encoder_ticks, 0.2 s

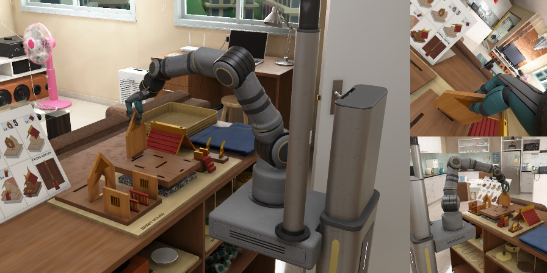R joints 123 -26 110 98 42 38 -25, 561 10 206, 2 0 -100, 100 -5 2, 4, tips 11 29 105, 20 44 106, 6 46 105. Torso joints 538. Base. Camera -419 1183 728, 48 -80 -36, -86 -52 0
3449,1750,3298,3168,2523,2477,1760,4,11,29,105,20,44,106,6,46,105,538,0,0,2048

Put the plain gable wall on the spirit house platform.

3420,1724,3270,3178,2521,2461,1824,0,13,41,101,19,42,105,5,42,103,539,0,0,2048
